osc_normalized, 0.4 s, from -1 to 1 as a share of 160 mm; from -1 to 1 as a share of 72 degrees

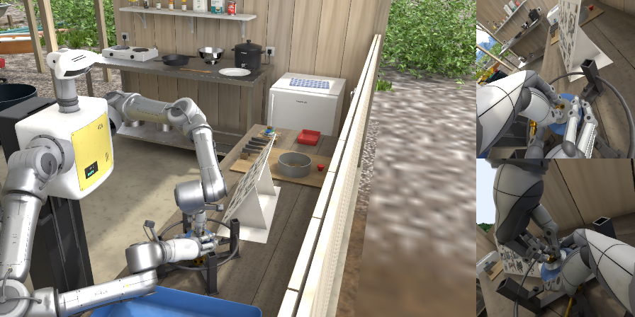R 524 -117 121, -10 92 -39, 99 11 0, 85, tips 13 14 135, 25 113 135, 7 117 135, -11 113 131. L 539 -114 144, -1 0 -100, 23 -97 0, 4, tips 17 -38 134, 27 -57 136, 8 -61 135, -11 -44 62. Base. Camera 875 -1103 933, -19 87 -45, 97 23 3

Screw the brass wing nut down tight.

[0.000, 0.000, 0.000, 0.000, 0.000, 0.000, -0.35, 0.000, 0.000, 0.000, 0.000, 0.000, 0.000, 0.000, 0.000, 0.000, 0.000, 0.000, 0.000, -0.001, 0.006, 0.001, -0.002, -0.002, -0.573, 1.00, 0.006, -0.002, 0.000, 0.000, 0.000, 0.000, 0.002, -0.010, 0.003, 0.000, -0.016, -0.007, 0.000, 0.000, 0.000]
